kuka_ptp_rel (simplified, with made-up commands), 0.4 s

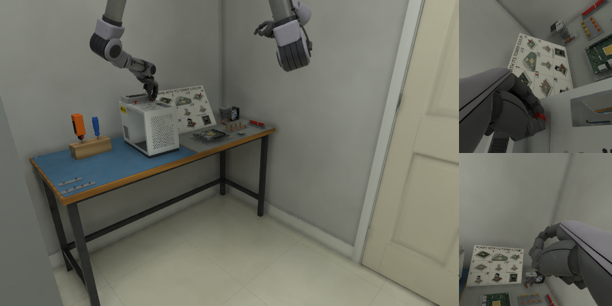R joints -7 21 136 62 -65 -6, 418 -140 1331, 13 60 -79, 75 46 47, 0, tips 33 78 95, 26 110 121, 5 40 64, -11 38 58, -27 36 55. L joints -11 25 84 16 -31 0, 418 471 1023, 9 17 -98, -100 2 -8, 4, tips 14 -37 125, 21 -58 126, 5 -54 125, -12 -42 56, -28 -39 52. Torso joints 802. Base. Camera -925 -478 1353, 87 31 -38, 34 -94 1

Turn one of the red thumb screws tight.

R: PTP_REL {A1 -0.09, A2 0.01, A3 0.06, A4 -0.02, A5 0.01, A6 0.02}
L: PTP_REL {A1 7.47, A2 8.24, A3 -5.23, A4 38.68, A5 -18.42, A6 -57.29}
L: GRIP(0.0)
L: SET_index({index_x -0.1, index_y -1.3, index_z 1.0})
L: SET_ring({ring_x -0.1, ring_y -1.0, ring_z 0.1})
L: SET_little({little_x -0.3, little_y -1.3, little_z -1.1})
